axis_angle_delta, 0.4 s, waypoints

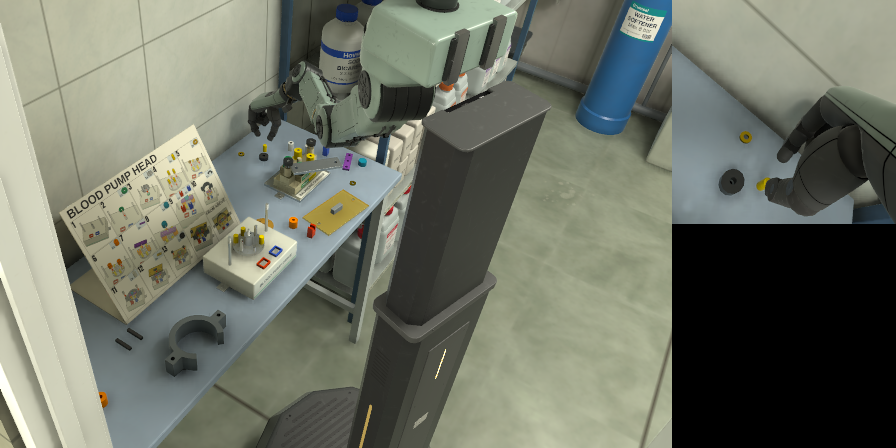R 743 -219 70, -1 0 -100, 91 41 -1, 10, tips 19 35 149, 21 77 150, 8 52 90, -14 48 80. Base. Camera -578 805 1257, 50 -53 -68, -66 -75 10

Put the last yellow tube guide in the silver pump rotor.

position: 0.1 -0.7 -4.4; rotation: -0.01 -0.70 0.71 0.7; gripper: 1.0; thumb: 0.0 0.1 0.0; index: 0.0 0.0 0.0; middle: 0.0 0.0 0.0; ring: 0.0 0.0 0.0
base: 0.0 0.0 0.0
